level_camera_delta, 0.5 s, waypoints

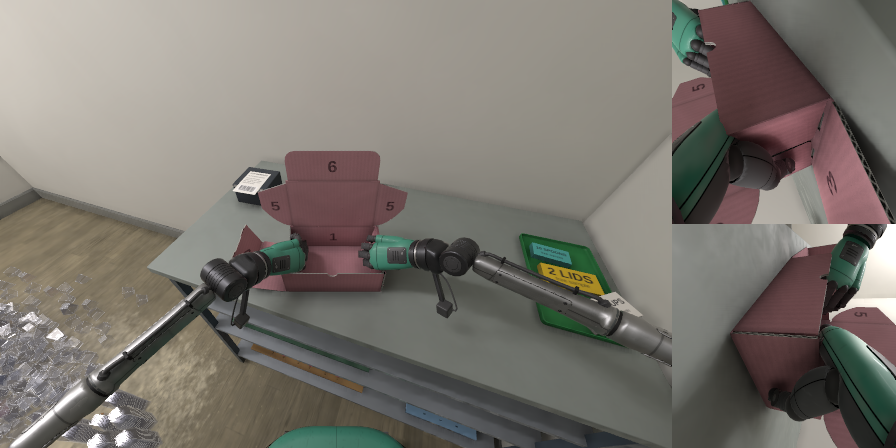R 102 499 388, -9 73 68, -100 -4 -8, 16, tips 15 32 124, 21 64 126, 4 62 125, -12 59 122, -27 60 109. L -114 495 404, -10 51 85, -99 -9 -6, 0, tips 13 -40 124, 21 -53 125, 1 -51 125, -12 -50 121, -27 -48 109. Base. Head 0 40. Camera 534, 0 70 71, 100 0 0

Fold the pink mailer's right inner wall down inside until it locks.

R499515500500500500484t500505499i500498499m500499500r500499500l500499500 L498509503503500500500t506463479i499519490m504511493r501504498l500500500 E501500
